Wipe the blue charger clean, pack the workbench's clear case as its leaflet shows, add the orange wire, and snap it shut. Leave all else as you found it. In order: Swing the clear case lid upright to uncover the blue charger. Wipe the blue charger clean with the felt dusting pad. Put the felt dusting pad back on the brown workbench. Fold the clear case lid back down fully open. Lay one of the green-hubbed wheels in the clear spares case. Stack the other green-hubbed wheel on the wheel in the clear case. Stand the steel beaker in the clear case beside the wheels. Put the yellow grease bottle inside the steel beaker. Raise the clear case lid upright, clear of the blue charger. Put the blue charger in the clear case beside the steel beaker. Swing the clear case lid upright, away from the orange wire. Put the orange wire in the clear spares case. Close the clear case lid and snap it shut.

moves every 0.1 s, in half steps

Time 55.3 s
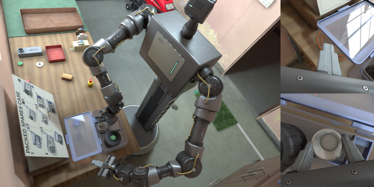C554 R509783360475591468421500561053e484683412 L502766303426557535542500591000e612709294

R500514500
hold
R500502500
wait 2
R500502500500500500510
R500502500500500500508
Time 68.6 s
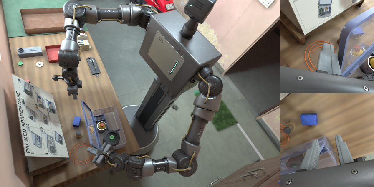C554 R465744386512599496489505599032e458653445 L495755317427557537546501589000e607709295

R519498397510528490500 L528484512
R522500415505520494500e542502405
R514498445503512498500e533492436 L505496504
R505500476502506499500
R499500496
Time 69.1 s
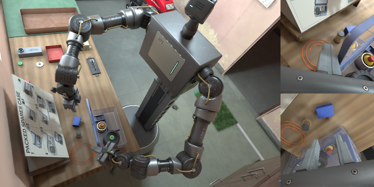C554 R469744368517598500505499600032e467654425 L499753318427557538546500589000e611709294

L498500501
hold
hold
R502504499
R500510500e498512501 L500498500e498506497
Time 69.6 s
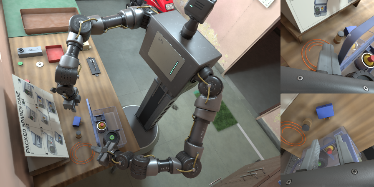C554 R469744368517598500505499600032e467654425 L499753318427557538546500589000e611709294

R498518501e500520503 Le498514494
R498526501e498528504 Le498518491
R500532500e498532501 Le498520491
R502538499e498538501 Le499522488
R500540500e498540501 Le498526487
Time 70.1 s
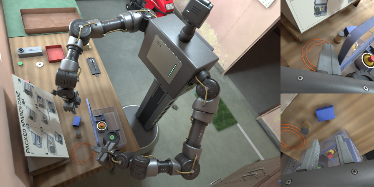C554 R469751368517598500505500600032e467661425 L499753318427557538546500589000e611713292

R500542500e498542501 Le498526487
R500544500e498544501 Le496526488
R500544500e498544501 Le495526489
R500540500e498542501 Le495524489
R500534500e498534501 Le496520491
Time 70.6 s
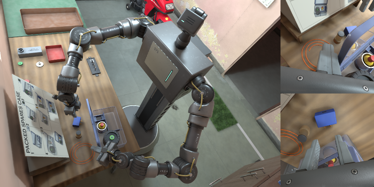C554 R469762368517598500505500600032e467671425 L499752318427557538546500589000e610719289

R500530500e498530501 Le495516494
R501524502e498524501 L500500500e496514495
R500516500 Le496508495
hold
hold
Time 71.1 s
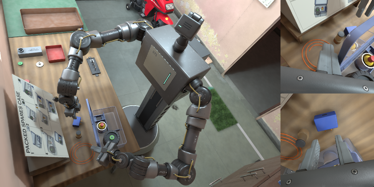C554 R469767368517598500505500600032e467677425 L499752318427557538546500589000e610722288

hold
L501502502
hold
hold
hold
R501500502500500500540
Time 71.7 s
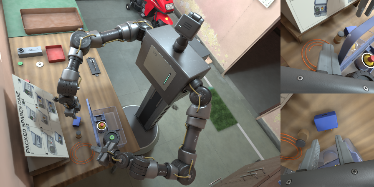C554 R469767368517598500505500600032e467677425 L499753318427557538546500589000e610722288

R501500502500500500540
R500500500500500500540
R500500500500500500537
hold
hold
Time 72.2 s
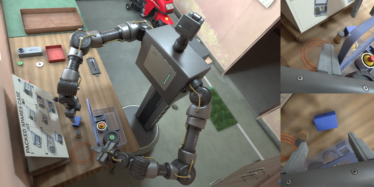C554 R469767368517598500505499600080e467677425 L499753318427557538546500589000e610722288

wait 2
R503510500
R507532500
R513556501
R514572499497500500500
R513578501
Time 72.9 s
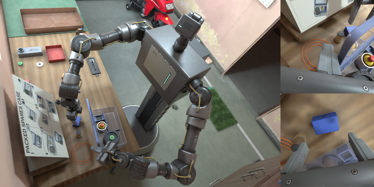C554 R471776368518598499505500600080e468683424 L499753318427557538546500589000e610722288

R508574501498502501500
R503564500
R496554501
R493544500
R494536502
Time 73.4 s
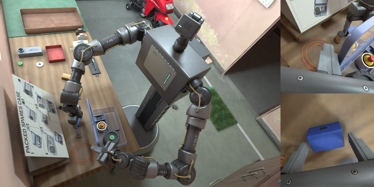C554 R471791368517598499506500600080e471693422 L499753318427557538546500589000e610722288

R496524501
hold
R499502498
hold
hold
R500500500500500500460
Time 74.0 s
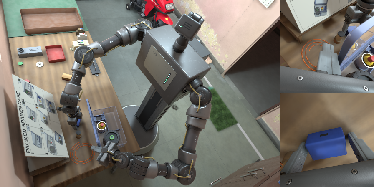C554 R471794368517599499506501600080e472695421 L499753318427557538546500589000e610722288

R500500500500500500460
R501498502500500500460
R501498502500500500460
R500498500500500500490
R500500500500500500490
